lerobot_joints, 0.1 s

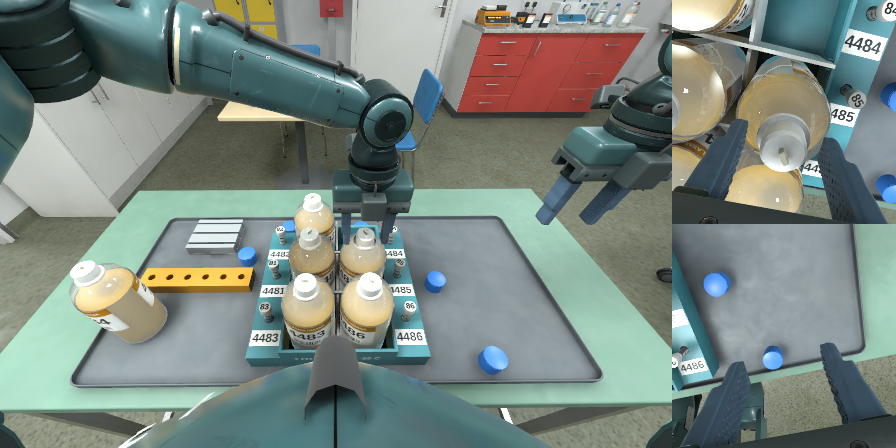R joints 121 71 -105 113 -75 99 -138, 385 -334 275, 0 0 -100, 0 -100 0, 54. L joints 116 2 -115 90 119 -69 77, 415 -51 198, 0 0 -100, 1 -100 0, 54. Torso joints 420. Base. Head 0 45. Camera 111 0 530, 71 0 -71, 0 -100 0
{"right_j1.pos": 120.6, "right_j2.pos": 71.5, "right_j3.pos": -104.9, "right_j4.pos": 113.5, "right_j5.pos": -75.4, "right_j6.pos": 99.4, "right_j7.pos": -138.3, "right_grip.pos": 49, "left_j1.pos": 116.4, "left_j2.pos": 1.7, "left_j3.pos": -114.9, "left_j4.pos": 89.6, "left_j5.pos": 118.8, "left_j6.pos": -68.8, "left_j7.pos": 76.9, "left_grip.pos": 49, "t1.pos": 420.0, "forward.pos": 0.0, "left.pos": 0.0, "turn_left.pos": 0.0, "pan.pos": -0.1, "tilt.pos": 45.0}

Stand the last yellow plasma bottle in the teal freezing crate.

{"right_j1.pos": 120.7, "right_j2.pos": 71.5, "right_j3.pos": -104.9, "right_j4.pos": 113.5, "right_j5.pos": -75.4, "right_j6.pos": 99.4, "right_j7.pos": -138.3, "right_grip.pos": 49, "left_j1.pos": 117.2, "left_j2.pos": 2.0, "left_j3.pos": -114.1, "left_j4.pos": 89.4, "left_j5.pos": 119.5, "left_j6.pos": -69.9, "left_j7.pos": 76.6, "left_grip.pos": 49, "t1.pos": 420.0, "forward.pos": -0.3, "left.pos": -0.1, "turn_left.pos": 0.0, "pan.pos": -0.1, "tilt.pos": 45.0}
